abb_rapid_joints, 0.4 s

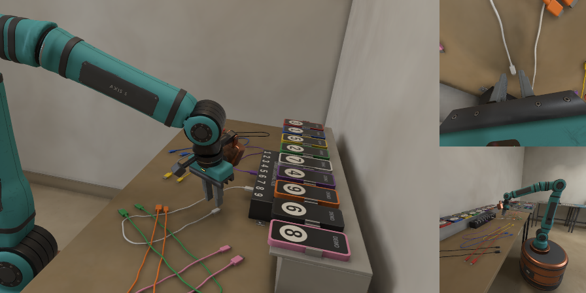R joints 7 -11 121 13 61 -56, 566 -16 48, 18 18 -97, -69 72 0, 25. Camera 495 -807 513, 8 92 -37, 99 -5 10
MoveAbsJ [6.9,-10.6,120.8,13.3,60.9,-56.5], vmax, fine, tool0;
g_MoveTo 24.9;

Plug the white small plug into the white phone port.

MoveAbsJ [6.1,-9.2,123.1,13.4,57.2,-57.4], vmax, fine, tool0;
